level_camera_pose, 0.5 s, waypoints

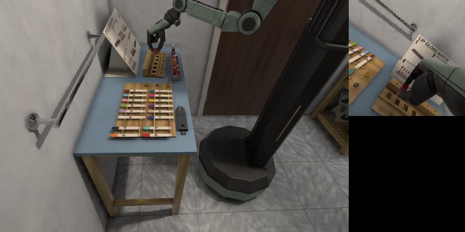R -76 490 1050, -1 100 0, -100 -1 2, 3, tips 19 41 148, 21 74 150, 8 53 78, -13 51 69. Base. Camera 1415, 4 69 72, 100 -6 0
R481623512499600500400499502003t500500500i500500500m500500500r500500500 B500500500

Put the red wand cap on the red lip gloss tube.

R502620506496600498401496489000t502512496i502487496m500501498r500501498
